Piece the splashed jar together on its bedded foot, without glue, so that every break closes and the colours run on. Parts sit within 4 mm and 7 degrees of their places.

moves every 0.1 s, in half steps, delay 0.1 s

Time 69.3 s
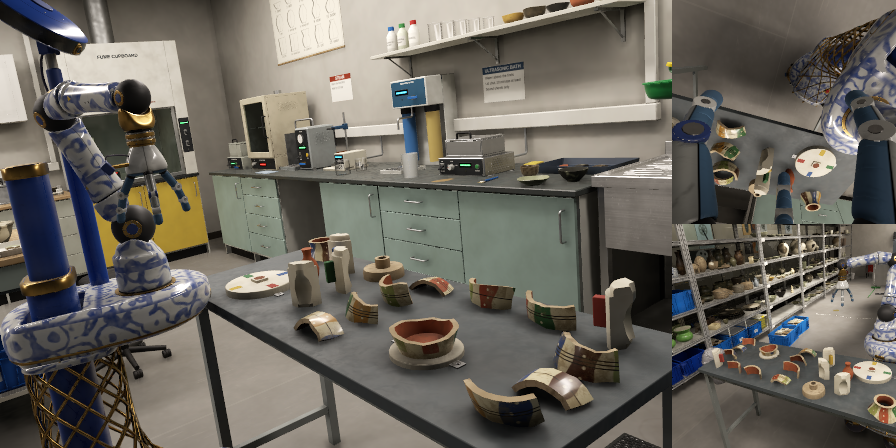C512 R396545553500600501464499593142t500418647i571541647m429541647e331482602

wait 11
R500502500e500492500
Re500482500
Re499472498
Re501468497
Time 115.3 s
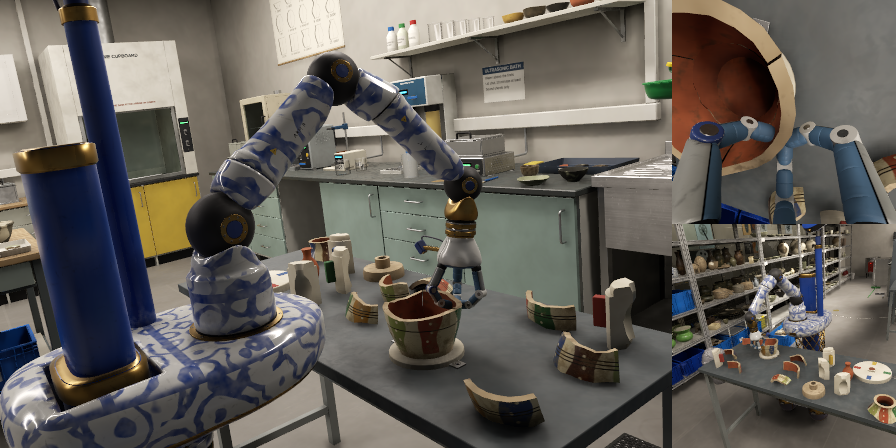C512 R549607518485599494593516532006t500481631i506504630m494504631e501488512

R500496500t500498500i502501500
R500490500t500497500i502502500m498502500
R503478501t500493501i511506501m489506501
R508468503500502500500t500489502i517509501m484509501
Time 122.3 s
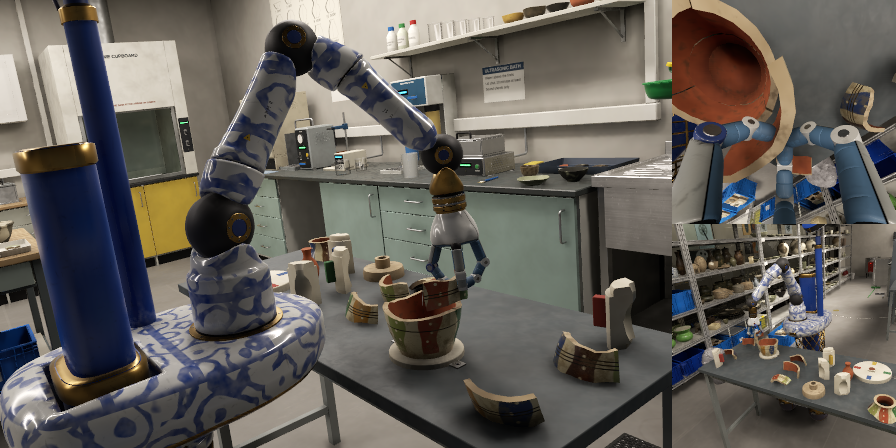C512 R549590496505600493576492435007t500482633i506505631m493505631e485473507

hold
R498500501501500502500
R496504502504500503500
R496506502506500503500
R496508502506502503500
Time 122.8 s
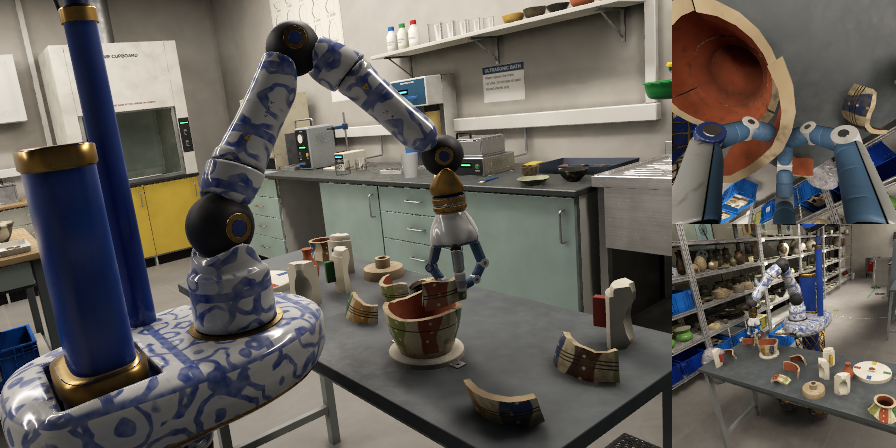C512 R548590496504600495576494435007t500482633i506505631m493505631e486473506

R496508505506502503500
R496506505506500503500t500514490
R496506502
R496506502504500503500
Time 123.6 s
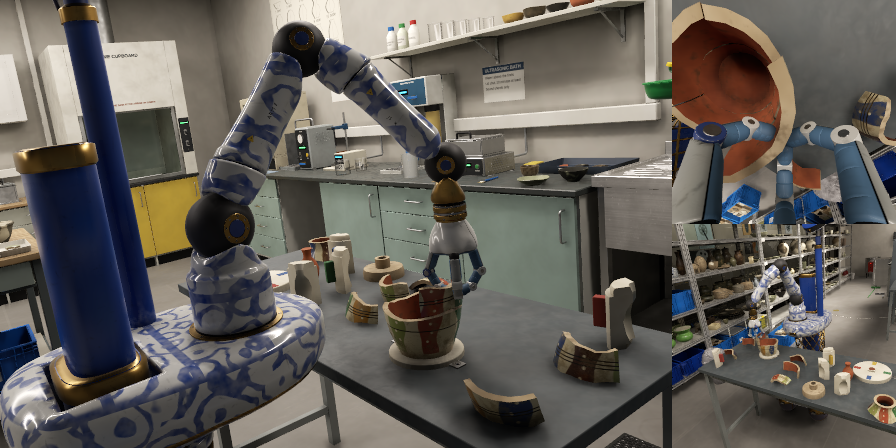C512 R546594498500600500575500434007t500482633i506505631m493505631e488474505

R498506501
R500504500t500514489m502490495
R500504500
hold
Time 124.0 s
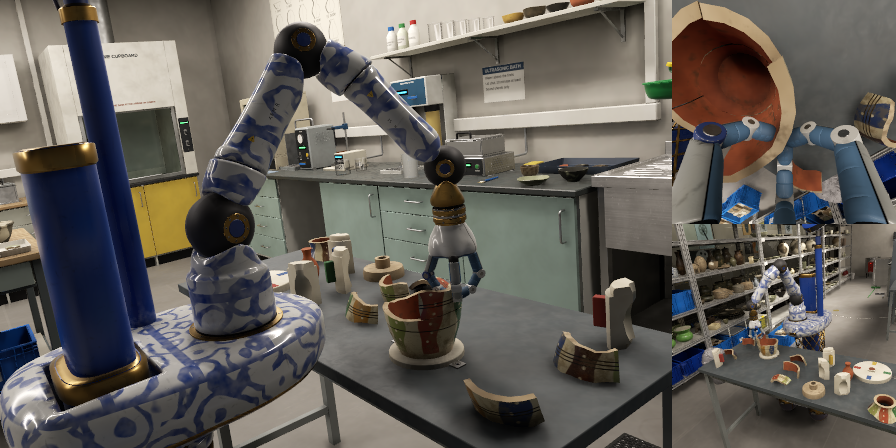C512 R546595498500600500575500434007t500482632i506505631m493505631e489475505

R500498500
hold
hold
hold
hold
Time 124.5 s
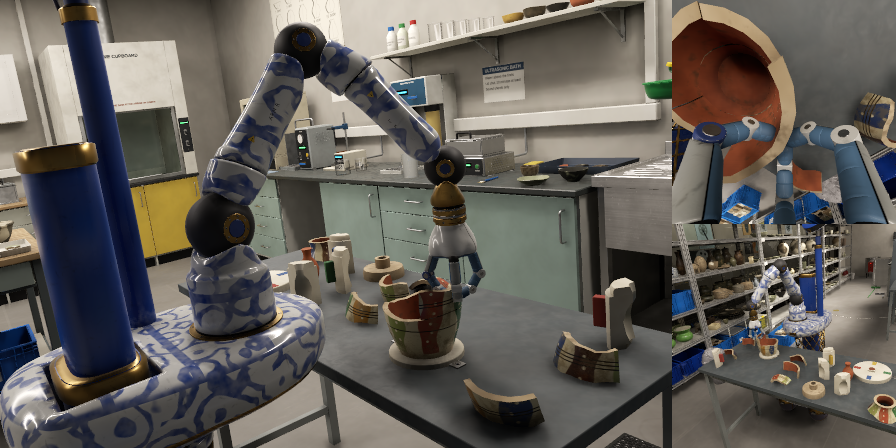C512 R546595498500600500575500434007t500482632i506505631m493505631e489475505

hold
R500500500t500512492i499494498m504494496
Rt500505497i500497499m501497498
R499498498t500499500i501500500m499500500
Rt500498500
Rt500498500i502501500m498501500
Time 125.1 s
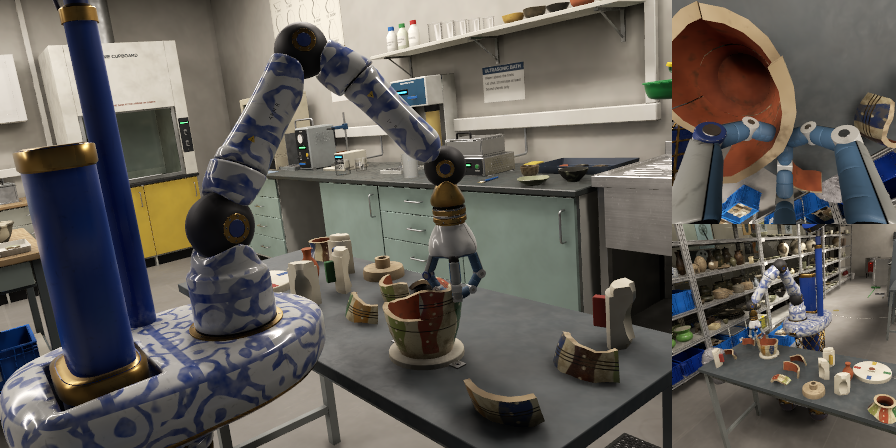C512 R546595498500600500575500434008t500482632i507505631m493505631e489475505

Rt500498500i502501500m498501500
Rt500495499i506503500m494503500
Rt500491500i513507501m488507501
Rt500488502i516509502m484509501
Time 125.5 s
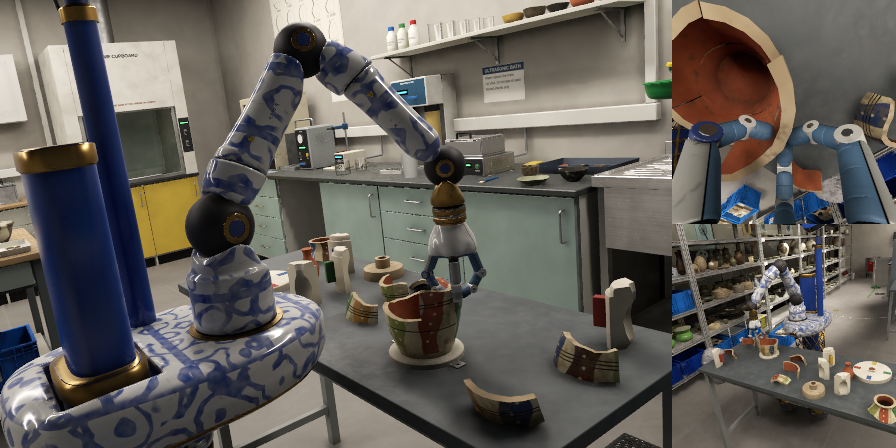C512 R546595498500600500575500434012t500479633i509506631m491506631e489475505

Rt500492502
Rt500498500
Ri503501500
Rt500502499i502500500
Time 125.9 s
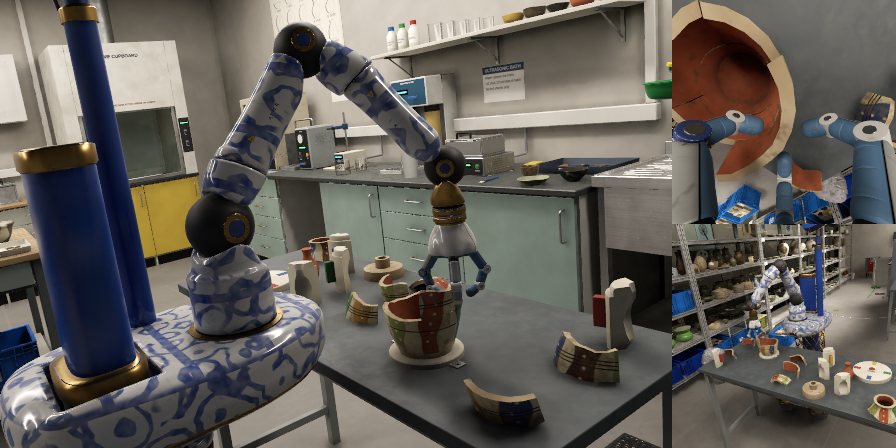C512 R546595498500600500575500434044t500468634i525515633m475515632e489475505

hold
R500500500
R500498500
R500492500
R500478500
R500464500500502500500
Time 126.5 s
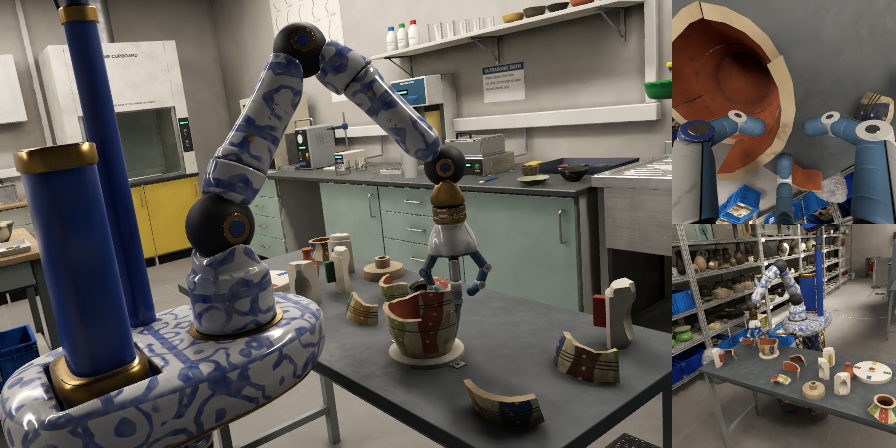C512 R546594498500600500575500434045t500470633i526515633m474516633e489474505

R499448494503508501500
R498440483504518503500
R497470447506542503500
R494510412510564506500
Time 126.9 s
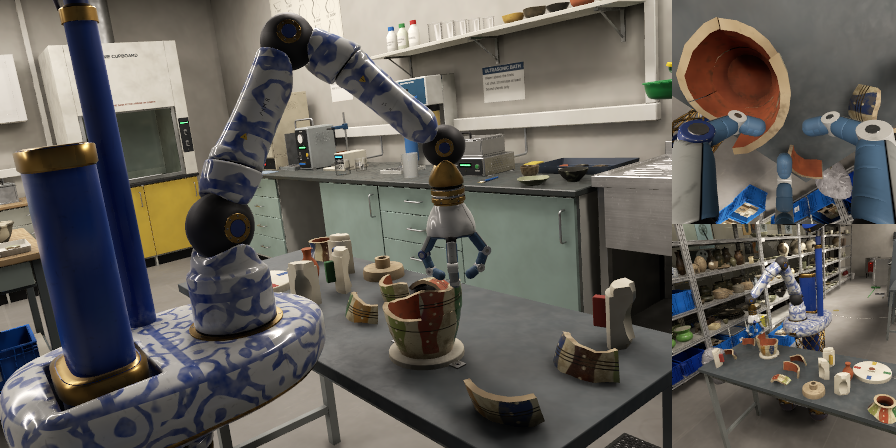C512 R546584496500600502571501429045t500470633i526515633m474516633e483470502

R492534395514578504500
R491540396515584503500
R489540402516584501500
R490542404515584499500
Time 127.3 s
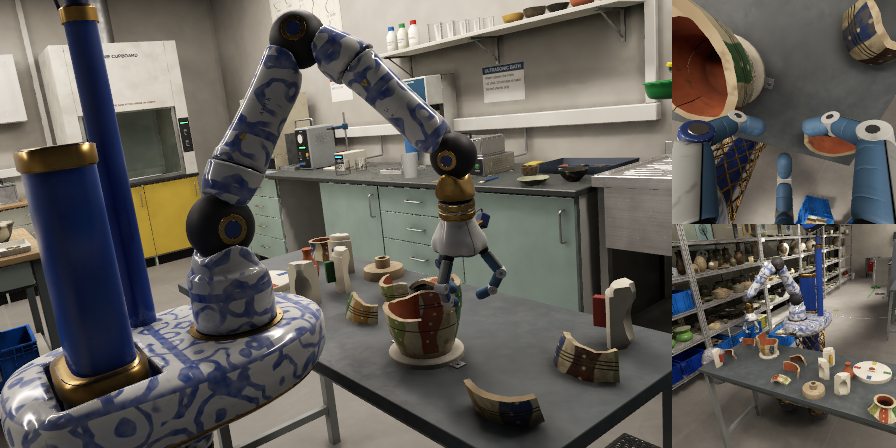C512 R545588479500599510532510406045t500470633i526515633m474516633e490472494

R489542406513584495500
R489544406511584492500
R489548406511578490500
R491550410509568491500e539530445
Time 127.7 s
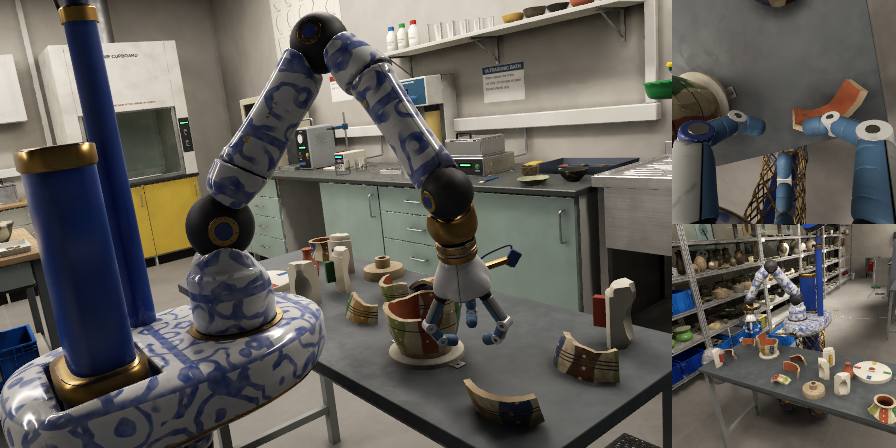C512 R543598457513597519463522410045t500470633i526515633m474516633e499475483

R494546429505548493500
R495540453503528496500
R499524476499512498500
hold
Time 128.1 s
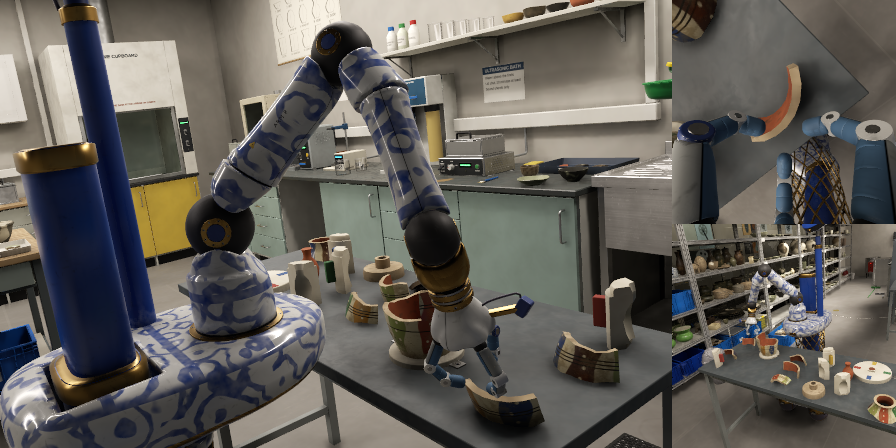C512 R542608441524596517434529431045t500470633i526515633m474516633e506482473

R500500500
R500498500500500500500
R500500500
hold
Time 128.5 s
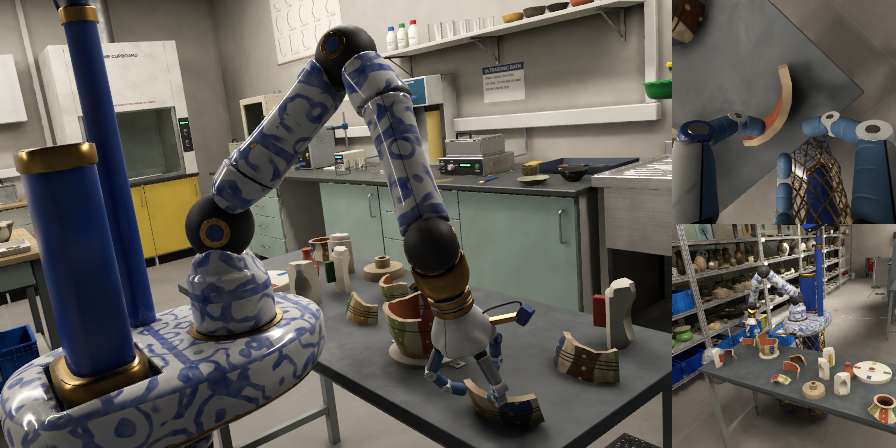C512 R542610440525596516432529432045t500470633i526515633m474516633e507483472

hold
hold
R504514503t500503500i495497500m504497500
R507530505500498500500t500509500i490495500m509494500
R510540506t500513500i489494500m510494500
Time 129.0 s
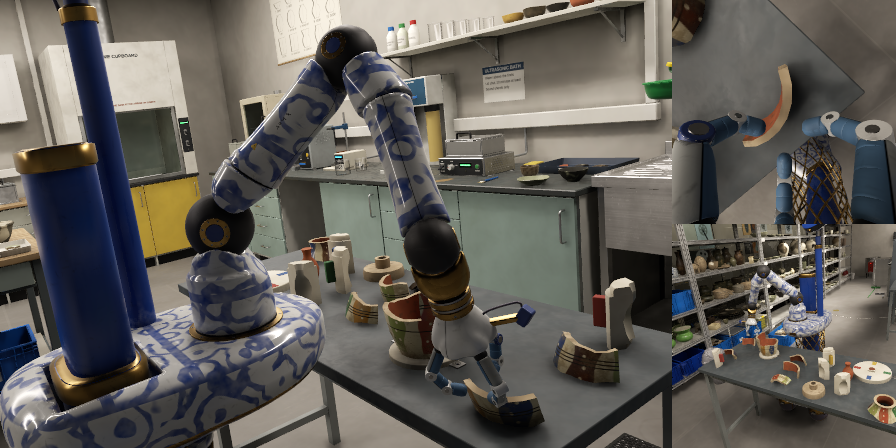C512 R542611440525596516432529432043t500470633i525515633m475515633e508483472

R511540508t500511500i489494500m510494500
R508532507t500509500i491494500m510494500
R506524506502500499500t500508500i495497500m505497500
R504512503t500498499i499499499
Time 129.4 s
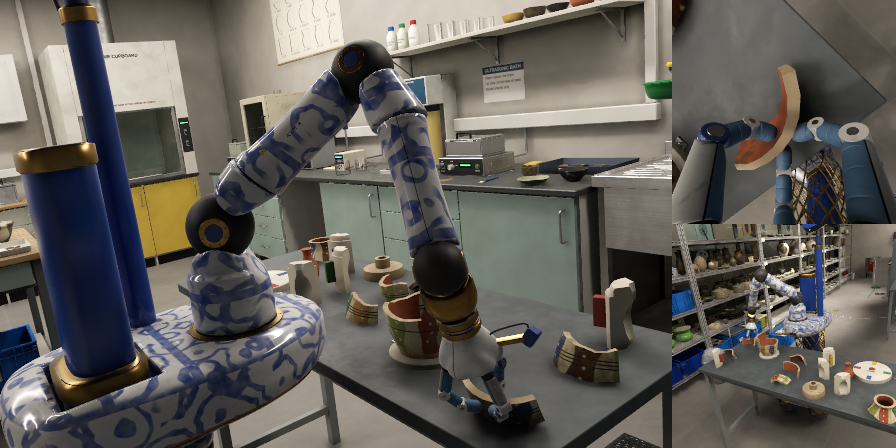C512 R544619442525596516433529432015t500484633i513508634m487508633e513489471

R501506502500500500500t500503495i492494493m507495494
Rt500510491i485489486m514490487
Rt500515489i482488483m517489483
Ri487489487m514489486
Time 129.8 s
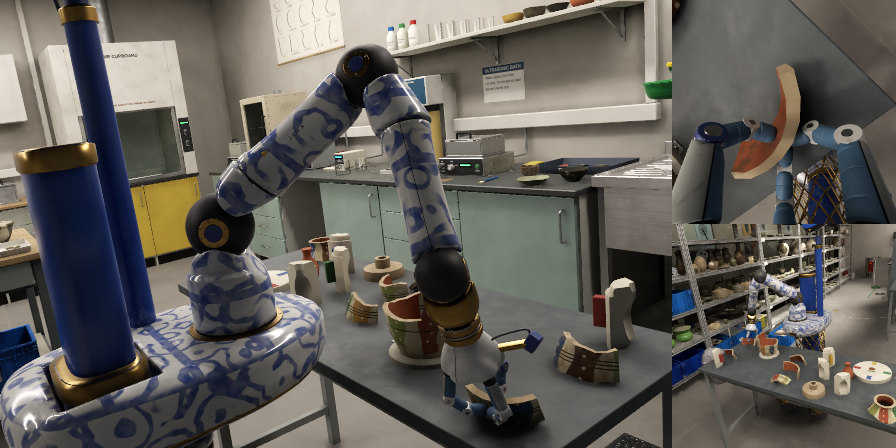C512 R544621442525595517433529432009t500483632i508506631m491506631e514491470

Rt500517489i488487488m515488486
R502494499t500516489i489487489m514488487
R502474499t500515490
R500448500i490488490m512488488
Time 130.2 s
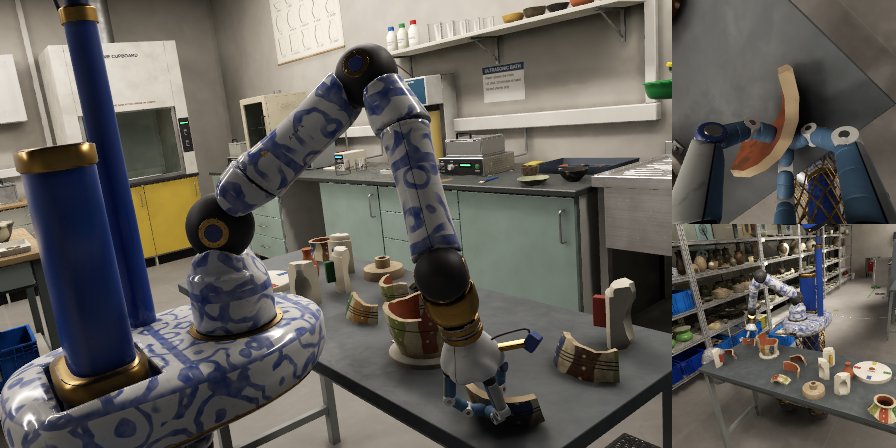C512 R544620442525595516433529432007t500484632i505506630m493506631e514490470

R500420500498492501500t500514490i492488491m510488489
R500400500499480503500t500513491i493488492m509488490
R504388507497454504500i495489493m508489491
R502386517494430506500t500512492i496489494m507489492
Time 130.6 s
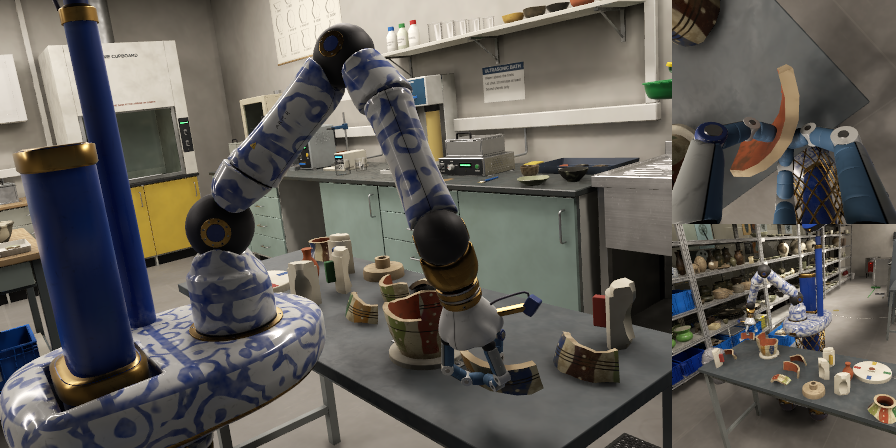C512 R544605442523596517438528427007t500483632i505506631m493506631e505480474

R500402538491418505500
R499422562489414506500i497489495m506489493e454470538
R499444580488410504500
R499460589489410501500t500512492i498490496m505489493
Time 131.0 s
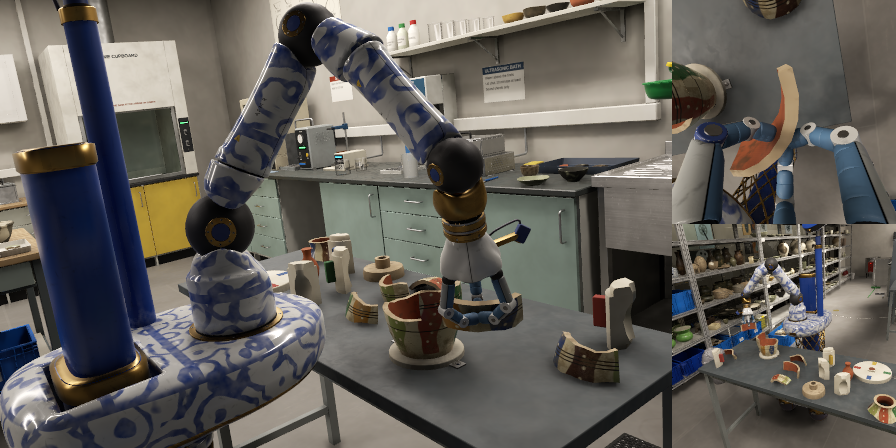C512 R544584450509597520486522403006t500483633i505506631m493506631e493471481

R498472590491410500500i499490496m504490493
R497480588492412497500
R498486587491414496500t500511492i500490497m503490494
R496488586493414495500
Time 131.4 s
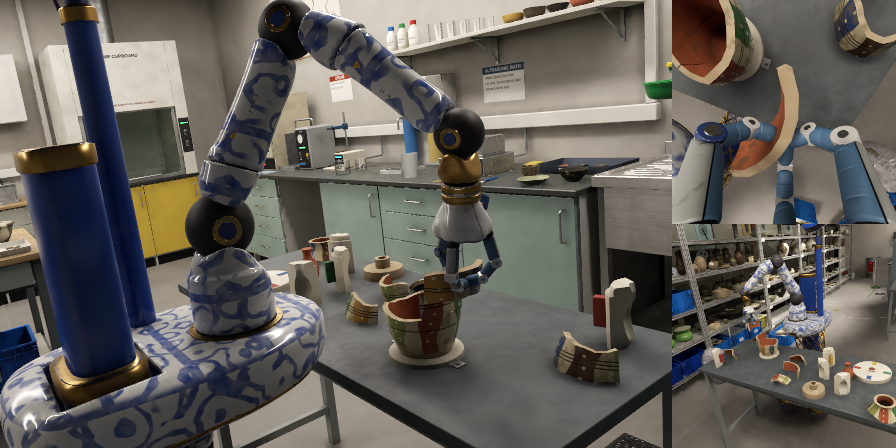C512 R543578469498599514550514414006t500483633i505505631m493506631e485467487

R496488586494412494500
R496488586494412492500
R496488586495414491500
R496490586500414491500
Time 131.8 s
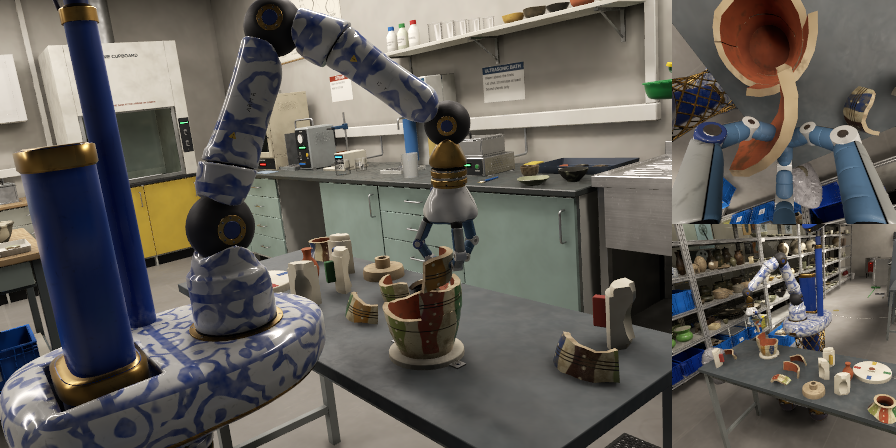C512 R542575487496600506592506462007t500482633i506505631m493505631e479465490

R496490586502414490500
R495488589502414490500
R495490593503414489500
R494492596504414491500
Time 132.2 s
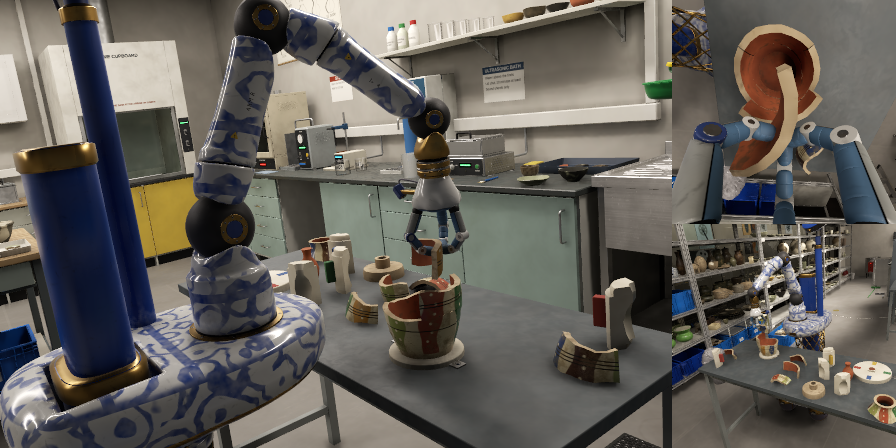C512 R541574503500600504598500518007t500482633i506505631m493505631e475464492

R494498600506412490500t500513491i500491497m503490494
R494510600507414492500
R496538582508424494500
R498566553509438495500
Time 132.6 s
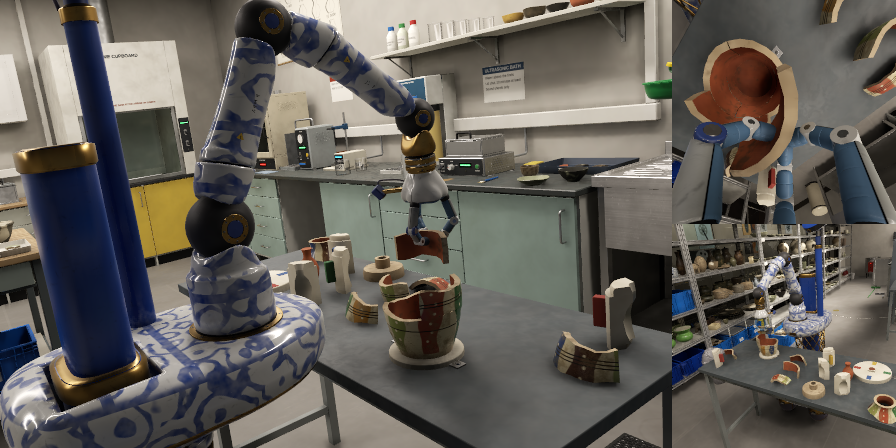C512 R540573527503600509561491579007t500482633i506505631m493505631e476465495

R497572520506462499500
R496560497
R497534490
hold
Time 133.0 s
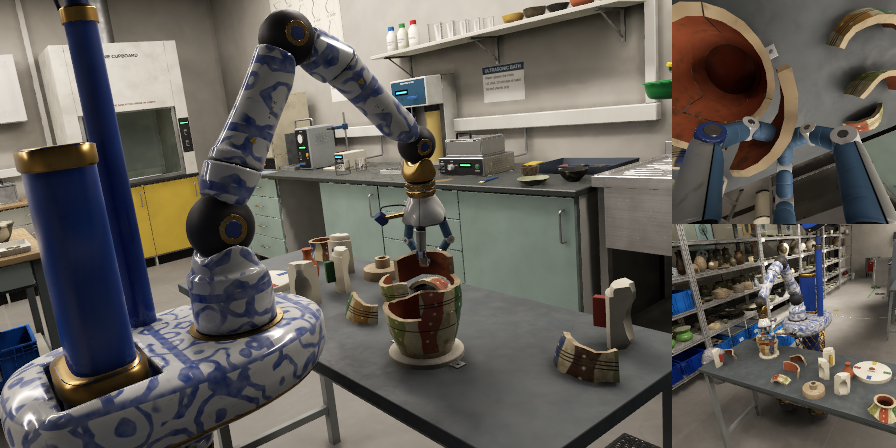C512 R539587534501599513534487593007t500482633i506505631m493505631e484470499

hold
R500498500
hold
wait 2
R499500498497500499500
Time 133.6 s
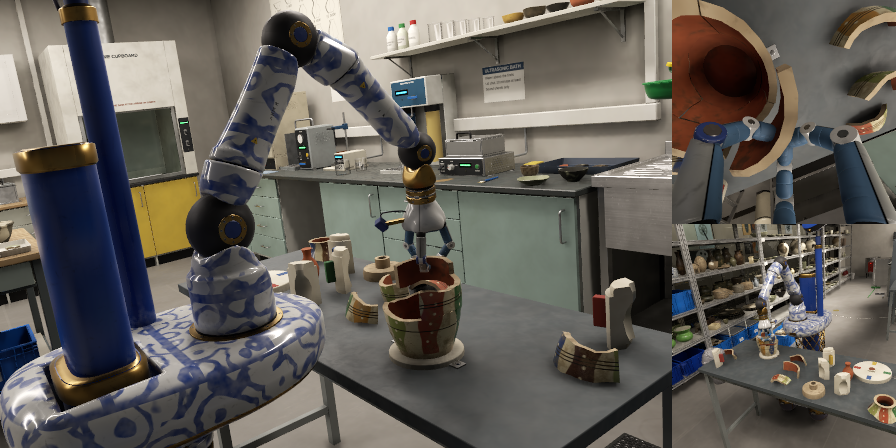C512 R539589533502599513534487593007t500482633i506505631m493505631e485470499

R500504496496498500500
R499508494495498503500
R499508494495500503500
R497508495495500503500
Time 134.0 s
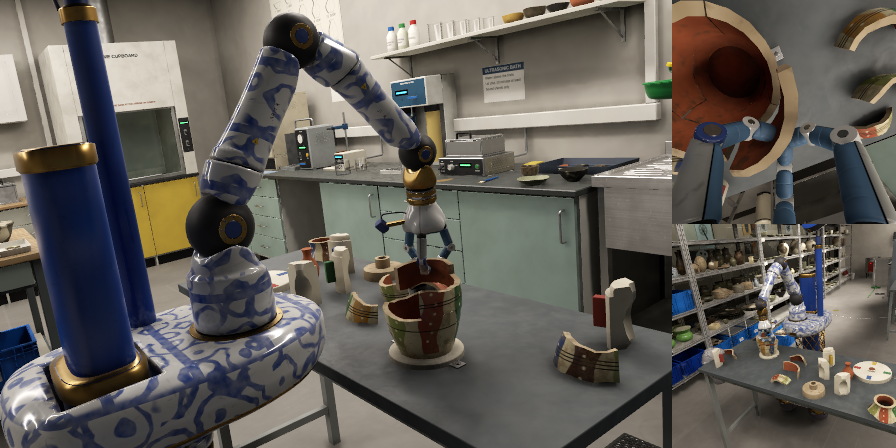C512 R539590532501599510534490594007t500482633i506505631m493505631e485471500

R496508493495498503500
R498508492t500513490i501491498
R498508492
R497508495
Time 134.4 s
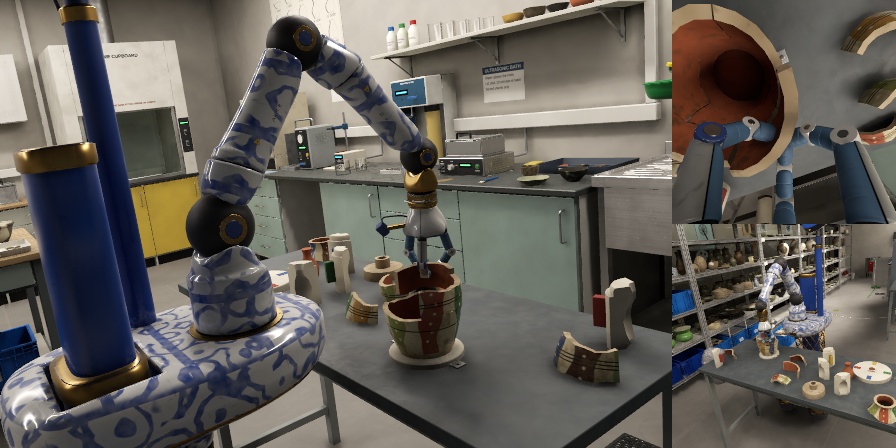C512 R539592531499600508533493594007t500482633i506505631m493505631e487472502

R498508496
R499508498
R499506498
R500504500
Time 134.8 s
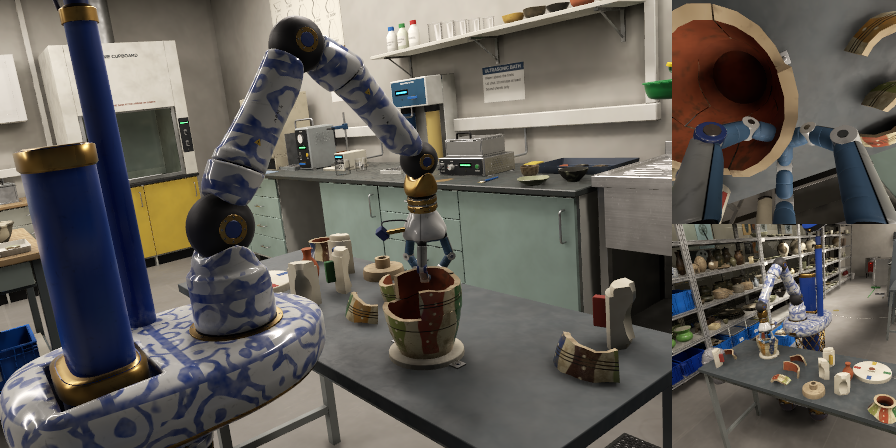C512 R538594530499600508533493594007t500482633i506505631m493505631e487472502

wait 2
R500502500t500511493i499496499m503493496
Rt500504498i500498500m501497499
Rt500499500i501500500m499500500
R500500500t500498500m499501500
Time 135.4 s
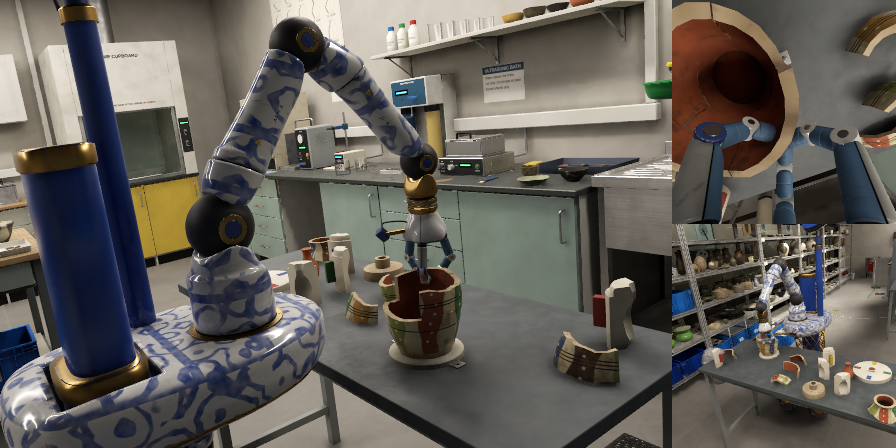C512 R538594530499600508533493594007t500482633i506505631m492505632e488473502

R500496500t500498500i502501500m498501500
R500490500t500498500i503501500m498501500
R499476498t500495500i507504500m493504500
R499462498500498500500t500490501i514507501m488507501
